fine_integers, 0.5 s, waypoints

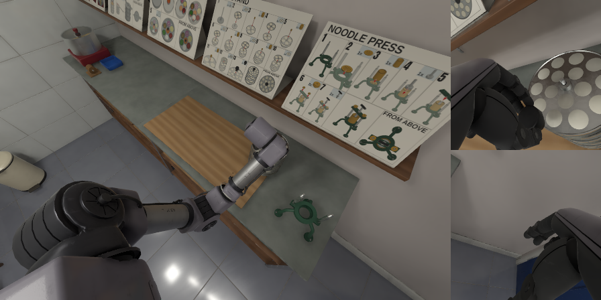R 523 -318 283, 0 -13 -99, 99 -11 1, 96, tips 15 -12 123, 26 105 124, 5 106 125, -16 106 122, -40 102 103. L 541 332 264, 0 0 -100, -70 -71 0, 29, tips 15 -25 124, 22 -69 125, 5 -68 125, -12 -42 57, -28 -40 52. Base. Head 56 57. Camera 199 58 850, 30 46 -84, 83 -55 0
52294,-31774,28323,22732,20256,-1291,9600,1501,-1208,12305,2592,10543,12443,500,10633,12532,-1610,10619,12174,-3972,10202,10318,54068,33233,26388,-29054,11944,67,2886,1518,-2456,12449,2241,-6851,12509,500,-6834,12518,-1170,-4237,5731,-2763,-3975,5212,0,0,0,9843,9921

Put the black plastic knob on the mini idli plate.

52239,-31733,28236,22739,20267,-1288,9600,1499,-1201,12307,2592,10539,12445,500,10631,12533,-1610,10615,12175,-3972,10200,10320,58450,32962,26588,-30802,6153,50,1368,1608,-3360,12246,2243,-6473,12454,500,-6451,12408,-1164,-4210,5689,-2779,-3937,5270,-17,38,2,9841,9921
